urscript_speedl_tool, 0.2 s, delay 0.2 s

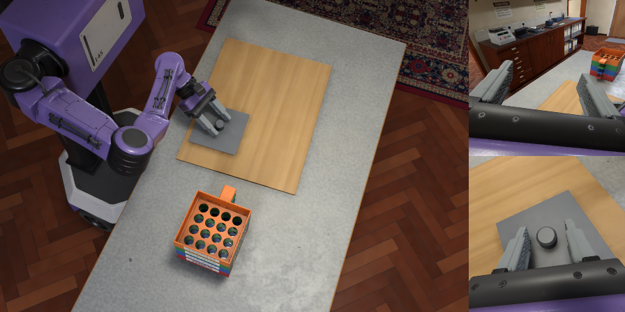R -7 1263 732, 65 61 -46, -58 0 -82, 51. L 132 956 982, 38 7 -92, -90 28 -34, 94. Base. Camera 2101, 3 89 45, 100 -3 0

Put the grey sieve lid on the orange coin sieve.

speedl(in_tool([-0.001, -0.001, 0.000, -0.01, 0.02, 0.00]), a=5) # right
rq_move(207) # right
speedl(in_tool([0.000, 0.000, 0.000, 0.00, 0.00, 0.00]), a=5) # left
rq_move(0) # left
set_base([0.000, 0.000, 0.00])
